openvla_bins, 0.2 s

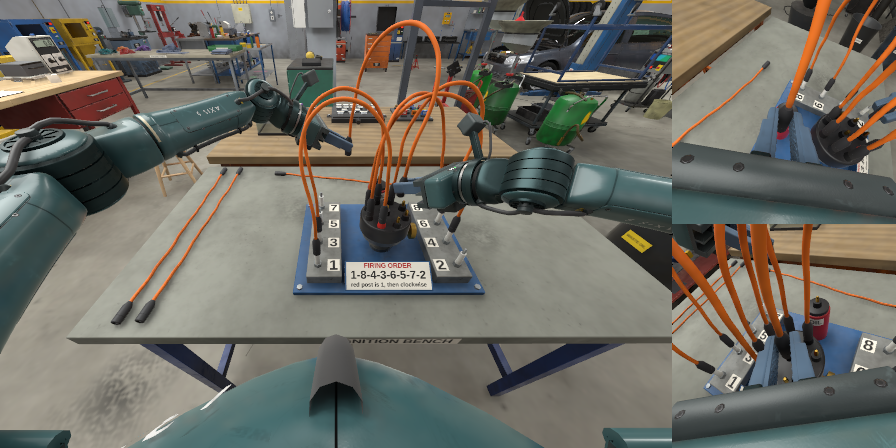R 138 -77 453, -50 -11 86, 81 -39 43, 15. L 23 -194 545, 83 22 51, 26 66 -71, 15. Base. Head 0 43. Camera 462, 0 -73 -68

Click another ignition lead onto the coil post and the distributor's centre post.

125 126 134 128 128 128 0 156 131 135 128 128 128 0 128 128 128 128 128
